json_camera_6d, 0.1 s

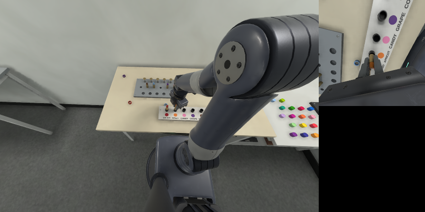R 107 4 678, 0 50 87, 48 76 -44, 14. Base. Camera 664, 0 -50 -87
{"arm": {"position": [0.107, 0.004, 0.678], "rotation": [0.880, -0.411, 0.240, 0.476, 0.762, -0.440], "gripper": 0.014}, "base": [0.000, 0.000, 0.000]}

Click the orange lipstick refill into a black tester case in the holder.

{"arm": {"position": [0.108, 0.011, 0.688], "rotation": [0.880, -0.411, 0.240, 0.476, 0.761, -0.440], "gripper": 0.000}, "base": [0.000, 0.000, 0.000]}
